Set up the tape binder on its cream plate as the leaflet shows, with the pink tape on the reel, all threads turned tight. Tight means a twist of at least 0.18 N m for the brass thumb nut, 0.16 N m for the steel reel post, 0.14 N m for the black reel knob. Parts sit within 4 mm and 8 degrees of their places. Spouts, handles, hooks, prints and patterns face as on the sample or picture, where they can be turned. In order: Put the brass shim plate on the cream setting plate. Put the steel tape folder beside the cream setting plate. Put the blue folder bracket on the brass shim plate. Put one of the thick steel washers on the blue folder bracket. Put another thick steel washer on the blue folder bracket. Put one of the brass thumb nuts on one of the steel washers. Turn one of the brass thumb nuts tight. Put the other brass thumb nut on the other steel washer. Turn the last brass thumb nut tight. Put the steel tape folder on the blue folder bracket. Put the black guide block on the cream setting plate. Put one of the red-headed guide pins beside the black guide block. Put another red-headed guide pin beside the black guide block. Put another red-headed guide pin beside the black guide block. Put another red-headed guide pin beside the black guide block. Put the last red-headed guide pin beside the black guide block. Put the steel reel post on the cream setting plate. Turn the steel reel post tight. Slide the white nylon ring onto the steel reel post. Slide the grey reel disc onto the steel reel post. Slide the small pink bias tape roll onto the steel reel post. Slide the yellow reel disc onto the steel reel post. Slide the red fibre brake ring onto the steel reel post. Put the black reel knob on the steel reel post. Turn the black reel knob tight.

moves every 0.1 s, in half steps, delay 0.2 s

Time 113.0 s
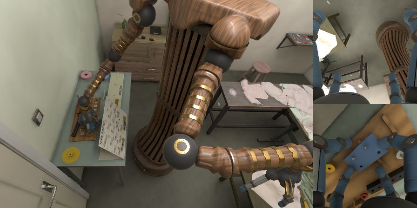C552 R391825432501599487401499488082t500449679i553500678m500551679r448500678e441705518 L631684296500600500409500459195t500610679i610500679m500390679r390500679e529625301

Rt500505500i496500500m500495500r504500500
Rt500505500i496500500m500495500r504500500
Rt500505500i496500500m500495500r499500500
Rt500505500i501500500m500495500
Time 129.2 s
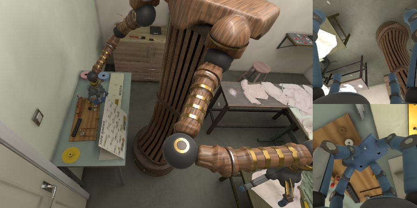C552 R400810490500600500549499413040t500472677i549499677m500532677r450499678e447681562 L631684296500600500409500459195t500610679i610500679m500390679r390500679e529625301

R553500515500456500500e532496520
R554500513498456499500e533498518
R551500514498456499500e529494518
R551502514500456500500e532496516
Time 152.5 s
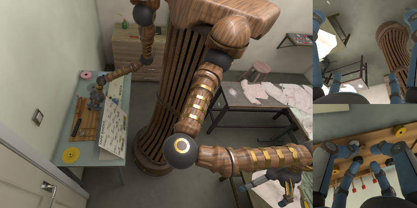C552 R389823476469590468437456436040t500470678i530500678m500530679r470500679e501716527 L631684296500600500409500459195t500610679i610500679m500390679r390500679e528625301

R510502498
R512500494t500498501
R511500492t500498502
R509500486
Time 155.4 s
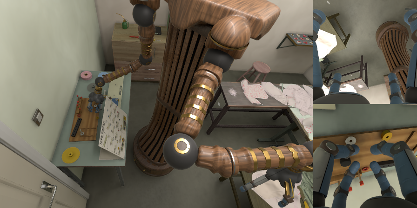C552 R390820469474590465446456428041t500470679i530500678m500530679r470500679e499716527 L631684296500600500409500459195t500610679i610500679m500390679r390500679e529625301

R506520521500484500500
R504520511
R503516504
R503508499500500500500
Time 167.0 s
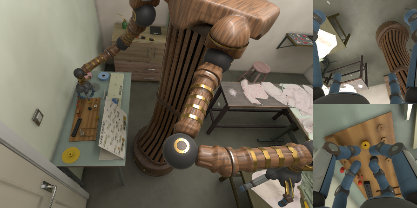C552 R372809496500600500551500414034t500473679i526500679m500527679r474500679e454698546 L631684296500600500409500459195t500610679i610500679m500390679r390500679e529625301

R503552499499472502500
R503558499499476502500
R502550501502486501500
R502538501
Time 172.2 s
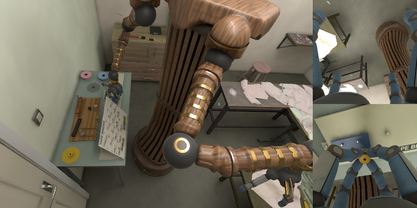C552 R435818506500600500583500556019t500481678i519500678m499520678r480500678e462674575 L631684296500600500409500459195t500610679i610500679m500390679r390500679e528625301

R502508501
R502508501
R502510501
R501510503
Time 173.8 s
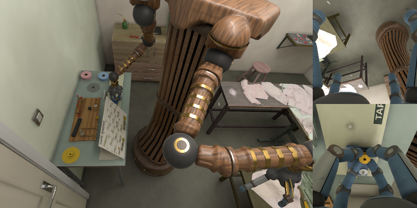C552 R435822506500600500571500430019t500481678i519499678m500519678r480500678e503695561 L631684296500600500409500459195t500610679i610500679m500390679r390500679e528625301

R501500503500598500500
R501500503501598498500
R501500503501598498500
R501500503500598500500t500507496i490501494m500490495r510499495
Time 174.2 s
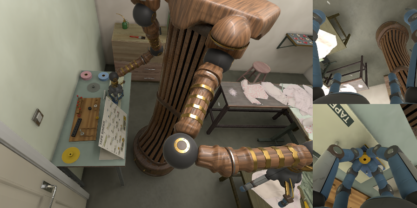C552 R435822506500600500502500400019t500481678i519499678m500519678r480500678e520704544 L631684296500600500409500459195t500610679i610500679m500390679r390500679e528625301

R501500503500600500500t500502499i496500498m500497498r503500498
R501500503500586500500t500499500i501500500m500501500r499500500
R501500503500512500500t500498500i501500500r498499500
R499500502500432500500t500498500i502500500m499501500r498499500
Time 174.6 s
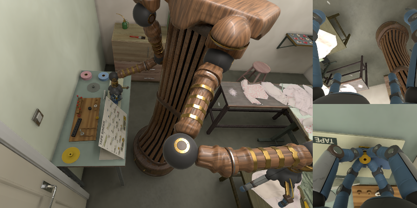C552 R435822506500600500439499421020t500481678i519499679m500520678r480500678e528710526 L631684296500600500409500459195t500610679i610500679m500390679r390500679e528625301

R499502502500398500500t500497500i502500500m500502500r498500500
R500502504500394500500t500495500i506500500m500505500r495501500
R500500504500396500500t500494500m500505500r495501500
R500500500500396500500t500496500r497500500e449468578
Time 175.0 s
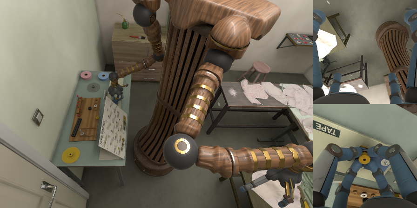C552 R435822506500600500474500403026t500478678i522499679m500523678r477500679e526708533 L631684296500600500409500459195t500610679i610500679m500390679r390500679e528625301

R500498500500396500500
R501498503500396500500
R501500503497396501500
R501500503498396499500
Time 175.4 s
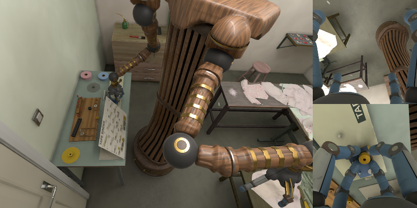C552 R435822506500600501552501415035t500473678i526499679m500527678r473500679e514701551 L631684296500600500409500459195t500610679i610500679m500390679r390500679e528625301

R501498503498396499500
R499498502498396499500e395448551
R501498503498396499500
R502498501497396501500
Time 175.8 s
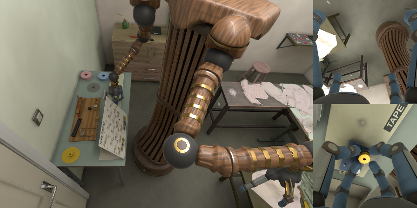C552 R435822506500600501598500479035t500473678i527499679m500527678r473500679e493690567 L631684296500600500409500459195t500610679i610500679m500390679r390500679e528625301

R502498501497396501500
R501498503500396500500e373446501
R501498503500396500500
R502498501498396499500t500502500i497501500m500498500r502500500e369450472
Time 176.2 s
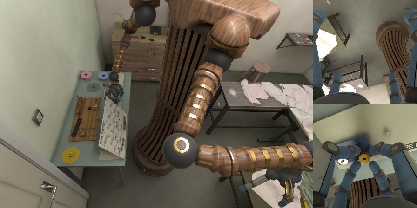C552 R435822506499600500582500557035t500473678i527499679m500527678r473500679e466678573 L631684296500600500409500459195t500610679i610500679m500390679r390500679e528625301

R502498501499396497500t500504500i495501500m500496500r504500500
R502498501501404498500r504500500e388460450
R500498500500442500500t500504500i495500500m500496500r505500500
Rt500504500i495500500m500496500r505500500
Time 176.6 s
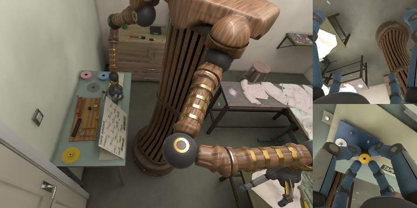C552 R435822506500600500516500599030t500475678i524500679m500525679r475500679e438667567 L631684296500600500409500459195t500610679i610500679m500390679r390500679e528625301

Rt500504500m500496500r505500500
R505498504500500500500t500499500i498500499m500499499r501500499
R503500504500508500500t500502498i494500496m500496497r505500497
R502500501500546500500t500506496i489500493m500491495r509500494
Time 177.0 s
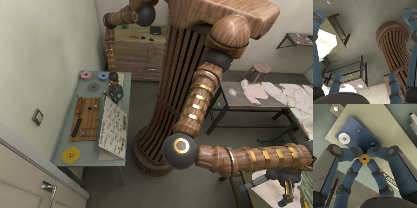C552 R435821506500600500500500600022t500479679i520500680m500521679r479500679e431664563 L631684296500600500409500459195t500610679i610500679m500390679r390500679e529625301

R502500501500586500500t500508496i487501493m500490495r510500495e597536543
R502498501500604500500t500506498i490501495m500493497r508499496
R502498501500608500500t500506497i489502494m500492496r510499495e633552533
R502498501499608502500t500507496i487502493m500490495r511499494
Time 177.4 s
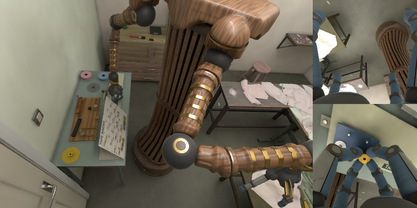C552 R435822506500600500543500590019t500480678i519499678m500519677r480500678e441668568 L630684296500600500409500459195t500610679i610500679m500390679r390500679e528625301

R502498501501606503500t500508496r512499494
R502498501502606501500e631558486
R502498501500606500500
R502498501500606500500
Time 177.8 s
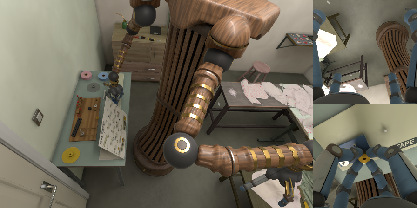C552 R435822506500600500592500539019t500480678i519499678m499518677r480500678e470680573 L631684297500600500409500459195t500610679i610500679m500390679r390500679e529625301

R502498501502604501500e616556445
R501500503502604501500
R501500503502606501500m501489494
R501498503502606501500
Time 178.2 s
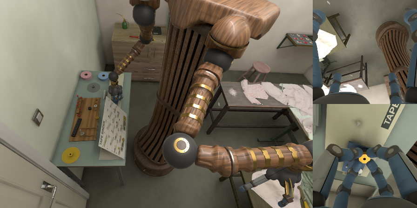C552 R435822506500600499587499450019t500480678i519500678m499519677r480500678e498692564 L631684296500600500409500459195t500610679i610500679m500390679r390500679e528625301

R501498503502606501500
R501500503500606500500
R501500503500606500500
R501498503501606498500
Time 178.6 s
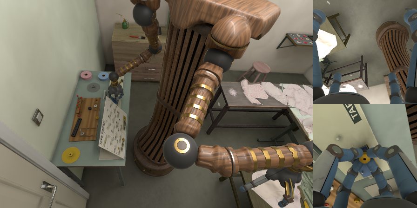C552 R435822506500600500522500402019t500481678i519500678m500519677r480501678e517702548 L631684296500600500409500459195t500610679i610500679m500390679r390500679e528625301

R501500503501606498500t500505497i490501495m501491495r509498495
R501500503501606498500t500502499i497500498m500497498r503499498
R501498503500592500500t500499500i501500500m500501500r499500500
R501500503500516500500t500498500i501500500m500501500r499500500
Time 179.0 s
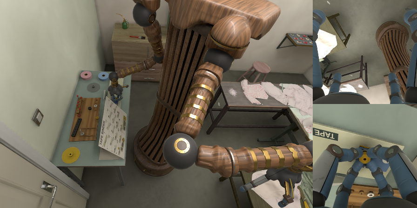C552 R435822506500600500444500417019t500481678i519500678m500519677r480501678e527709529 L631684296500600500409500459195t500610679i610500679m500390679r390500679e528625301

R501500503500434500500t500498500i501500500m500501500r498500500
R501500503500398500500t500497500i502500500m500502500r498500500
R498500504500394500500t500497500i504500499m500503499r496500499
R501500503500394500500
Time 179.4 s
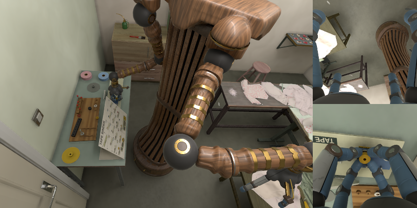C552 R435822506500600500449500414024t500479678i521500679m499522678r478500678e529710526 L631684296500600500409500459195t500610679i610500679m500390679r390500679e528625301

R500500500500396500500i502500500e455472578
R499500502500396500500t500498501i503500501m500501501r498500501
R500500500497396501500t500498501m501502501
R501498503497396501500t500498501i503500501m501502502
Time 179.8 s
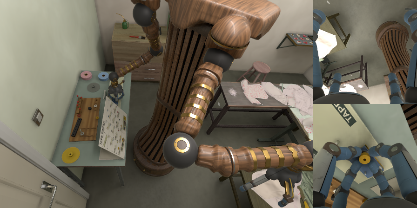C552 R435822506500600501518500402029t500476678i524500678m499524677r475501677e520704544 L631684296500600500409500459195t500610679i610500679m500390679r390500679e528625301

R500498504500396500500t500498500
R501500503500396500500
R502500501498396499500t500499500e398450555
R501500503498396499500r500499500
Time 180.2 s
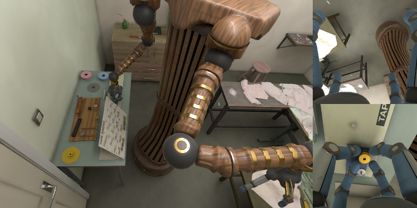C552 R435822506500600501584500445033t500474679i527500679m500527679r473501678e502695561 L631684296500600500409500459195t500610679i610500679m500390679r390500679e528625301

R501500503498396499500
R501498503498396499500
R502498501498396499500e378446510
R502500501500396500500
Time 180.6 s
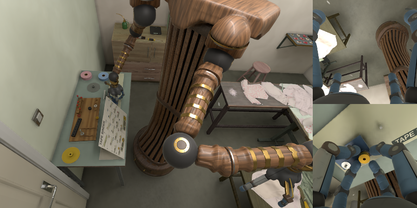C552 R435822506500600500595500533034t500473679i527500679m500527679r473500678e477683572 L631684296500600500409500459195t500610679i610500679m500390679r390500679e528625301

R501500503500396500500t500502500i497500500m500497500r502500500
R501498503498398499500t500504500i495500500m500495500r504500500
R502498501498404499500t500504500m500494500e387456458
R502498501500442500500t500504500i494500499m500494499r504500500
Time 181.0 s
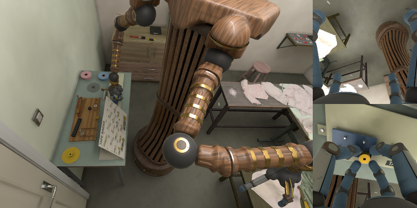C552 R435822506499600501541500591032t500474679i526500679m500526679r474500679e449672571 L631684296500600500409500459195t500610679i610500679m500390679r390500679e528625301

R503498504501482498500t500504500i495500499r504500500
R504498502t500504500i496500500m500497500r504500500
Rt500501499i498500499m500497499r502500499
Rt500504497i494500496m500493496r505500496
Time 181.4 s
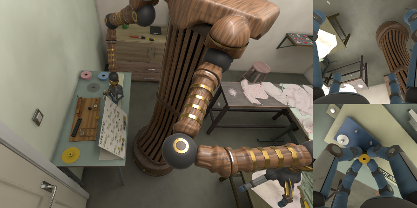C552 R435822506500600500506500600023t500478679i521500679m500520679r478500679e433666565 L630684296500600500409500459195t500610679i610500679m500390679r390500679e528625301

R502500501t500506496i489500494m500489494r509500495
R502500501500524500500t500507496
R502498501500566500500i490500495e578528536
R502498501499594502500t500507497i490500495r508500496
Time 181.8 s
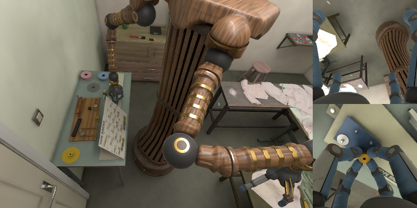C552 R435822506500600500509500600019t500479678i519500678m500518678r480500677e433666564 L631684296500600500409500459195t500610679i610500679m500390679r390500679e529625301

R502498501499602502500t500508496i488500494m500489494r510500495
R502498501499602502500i487500493m500488493r511500494e627552517
R502498501500602500500
R500498500500602500500r511499494e629556491
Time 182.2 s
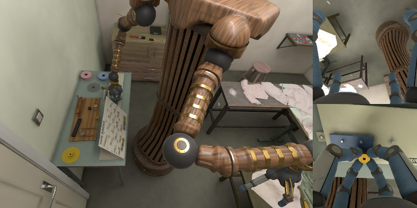C552 R435822506500600500564500577019t500479678i519500678m500518678r480500678e454673572 L631684297500600500409500459195t500610679i610500679m500390679r390500679e529625301

R500498500502600501500
R502498501502600501500
R501498503501602503500e614554453
R499498502502602501500
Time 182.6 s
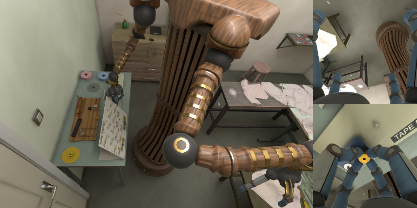C552 R435822506501600500600499499019t500480678i519500678m500518678r480500677e483685571 L631684296500600500409500459195t500610679i610500679m500390679r390500679e528625301

R499498502502600501500
R501498503502600501500
R501498503500602500500e581544419
R501498503500602500500
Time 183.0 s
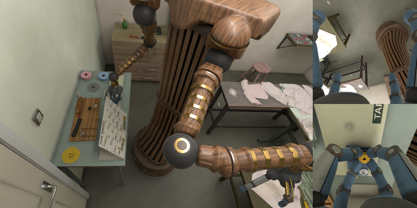C552 R435822505500600500570500428019t500480678i519500678m500518678r480500677e506697559 L631684296500600500409500459195t500610679i610500679m500390679r390500679e528625301

R501498503502602501500
R501498503502600501500
R500498504500600500500
R500498504501602498500t500504498i494500497m500493497r505499497
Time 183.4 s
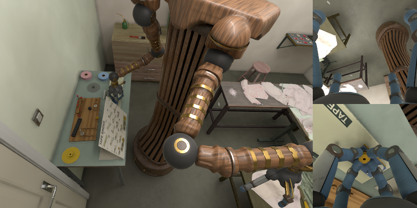C552 R435822505500600500508500400019t500480678i519501678m500518678r480500677e522706541 L631684296500600500409500459195t500610679i610500679m500390679r390500679e528625301

R501500503501602498500t500499500i499500500m500499500r500499500
Ri501500500m500501500r499500500
R503500504500472500500t500498500i501500500m500501500r498500500
R503500504500414500500t500498500i502500499m500502499r498500500
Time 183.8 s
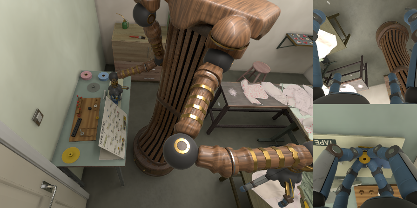C552 R435822505500600500431500428021t500479678i520501678m500519679r479500678e529711523 L631684296500600500409500459195t500610679i610500679m500390679r390500679e528625301

R501500503500398500500t500497500i503500500m500502499r497500500
R501500503500398500500i503500500m501502499r497500500
R499500502500398500500m501502499
R500500500498398499500t500499500r499500500
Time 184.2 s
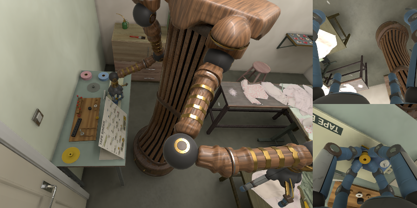C552 R435822506500600500484500401027t500476678i522501678m500523678r476500678e526708533 L631684296500600500409500459195t500610679i610500679m500390679r390500679e528625301

R500500500498400499500t500499500i503499500m500503500r499500500
R501500503500400500500t500498501m500503501
R501500503499400502500t500498501r498500501e427458569
R501500503497400501500i502500501
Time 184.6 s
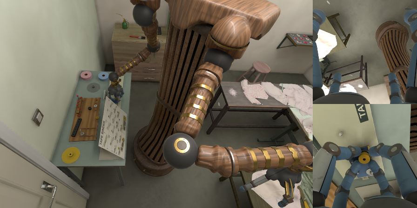C552 R435822506500600501558500419031t500475678i524501678m500525678r475500678e514701551 L631684296500600500409500459195t500610679i610500679m500390679r390500679e528625301

R501500503498400499500
R501498503498402499500t500499500
R499498502498402499500e394452540
R499500502500400500500
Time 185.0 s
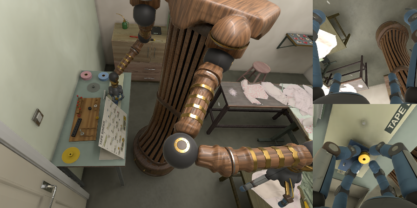C552 R435822506500600500599500483034t500473679i527500679m500527678r473500679e494691566 L631684296500600500409500459195t500610679i610500679m500390679r390500679e528625301

R502500501500400500500
R502498501498400499500
R502498501498402499500e378448494
R501498503498402499500t500505500i495500500m500496500r505500500
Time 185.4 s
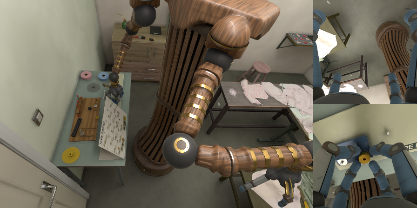C552 R435822506500600501582500557034t500473679i527500679m500527678r473500679e469680573 L631684296500600500409500459195t500610679i610500679m500390679r390500679e528625301

R502498501498400499500e379454466
R501498503500424500500t500505500i494500500m500496500r505500500
R501500503500466500500t500505500i494500500m500496500r505500500
Rm500496500r504500500
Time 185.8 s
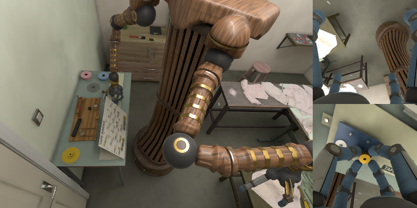C552 R435822506500600500528500596029t500476679i524500679m500524679r476500679e442669569 L631684296500600500409500459195t500610679i610500679m500390679r390500679e528625301

Rt500501500i498500499m499500500r502500499
R503498504t500503498i494500497m500496498r506500497
R504500502500524500500t500506496i490500494m500492495r510500494
R502500501501566498500i489500493m500491495r510500494e574530527
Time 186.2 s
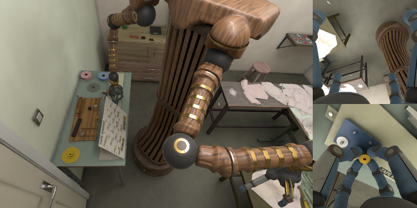C552 R435822506499600500513500599023t500479679i520500680m500521679r479500679e437667567 L631684296500600500409500459195t500610679i610500679m500390679r390500679e529625301

R502498501500594500500t500507496i488500493m499491495r511499494
R504498502500602500500t500508496i487500493m500490495r512499494
R504498502500602500500t500509495i486500493m500489494r514499493e630552512
R502498501502602501500
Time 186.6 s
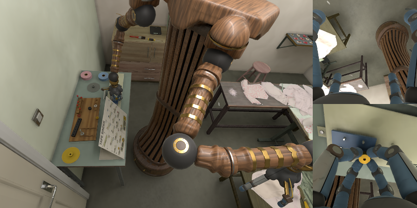C552 R435822506500600500561500579020t500480678i519500678m500519677r480500678e451672571 L630684296500600500409500459195t500610679i610500679m500390679r390500679e528625301

R502498501502602501500
R502498501501602503500m501490495e625554472
R502498501501602503500
R502498501500602500500
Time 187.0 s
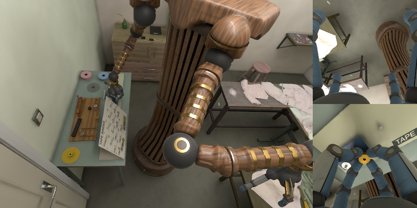C552 R435822506501600500599499512019t500480678i519500678m500519677r480500678e479684571 L631684296500600500409500459195t500610679i610500679m500390679r390500679e528625301

R501498503500602500500
R502498501502602501500e595550428
R502498501502602501500
R501498503500602500500
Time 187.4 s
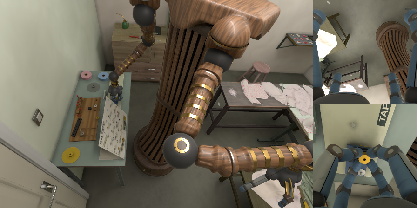C552 R435822506500600499578500438019t500480678i519500678m500519677r480500678e503695561 L631684296500600500409500459195t500610679i610500679m500390679r390500679e528625301

R501498503501600498500
R501498503501600498500
R501498503502602501500
R501498503502602501500
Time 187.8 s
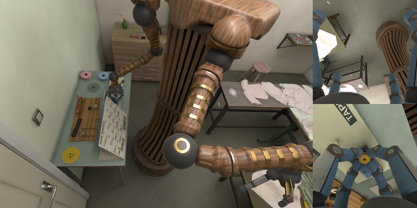C552 R435822506500600499511499401020t500480678i519500678m500519677r480500678e520704543 L631684296500600500409500459195t500610679i610500679m500390679r390500679e528625301

R501498503501602498500t500504498i493500496m500494497r507499496
R501498503501602498500t500499500i500499500m500499500r500499500
R501498503500554500500i501500500m500501500r499500500
R501498503500468500500t500498500i501500500m500501500r498500500
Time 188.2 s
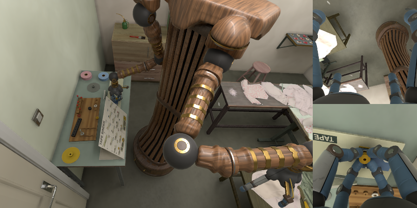C552 R435822506500600500445500417020t500480678i519501679m500520678r480500678e528710525 L631684296500600500409500459195t500610679i610500679m500390679r390500679e528625301

R501500503500412500500t500498499i502500499m500502499r498500499
R501502503500396500500t500497500i503500500m500502500r498500500
R500500504500394500500t500497500i504500500m500504500r496500500
R499500502498394499500e457474579
